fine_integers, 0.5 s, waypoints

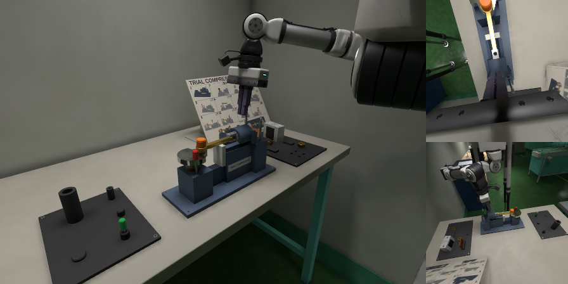R 616 -59 207, -1 15 -99, 99 13 1, 2. Base. Camera 123 402 382, 75 -54 -38, -59 -81 -2
61627,-5899,20706,-19986,-22771,-1670,201,0,0,0

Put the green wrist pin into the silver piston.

59540,8258,18133,-18236,-24797,-1199,1600,0,4,-1
